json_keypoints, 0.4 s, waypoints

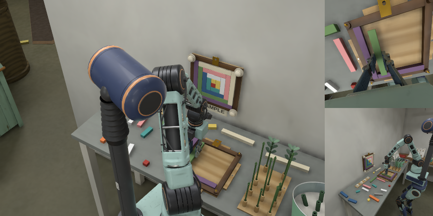R 382 223 55, 0 0 -100, 17 -98 0, 22. Base. Camera -451 -405 1205, 54 53 -65, 68 -73 -3
{"arm": {"points": [382.1, 222.6, 174.7, 378.0, 244.1, 54.8, 385.5, 202.3, 54.6]}, "base": [0.0, 0.0, 0.000]}

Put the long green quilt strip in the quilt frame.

{"arm": {"points": [377.7, 221.3, 158.6, 374.6, 238.6, 38.7, 380.5, 205.5, 38.5]}, "base": [0.0, 0.1, 0.000]}
